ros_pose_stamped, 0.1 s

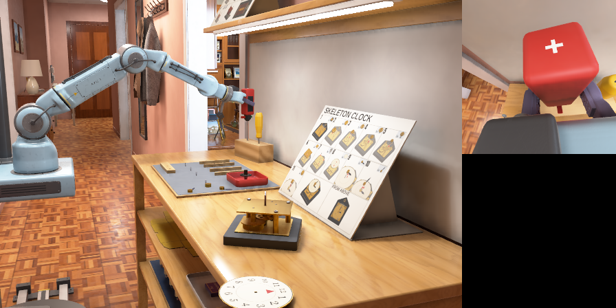R 886 115 228, 90 18 -39, 20 -98 1, 41. Base. Camera 174 -1758 387, 32 93 -19, 95 -33 0
pose: {position: {x: 0.8862, y: 0.1145, z: 0.2276}, orientation: {x: -0.829, y: -0.085, z: -0.550, w: 0.052}}
gripper: {position: 0.0415}
base: {forward: 0.0000, left: 0.0000, turn_left: 0.000}

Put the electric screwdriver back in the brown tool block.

pose: {position: {x: 0.8849, y: 0.1139, z: 0.2217}, orientation: {x: -0.831, y: -0.084, z: -0.548, w: 0.051}}
gripper: {position: 0.0318}
base: {forward: 0.0000, left: -0.0001, turn_left: 0.000}
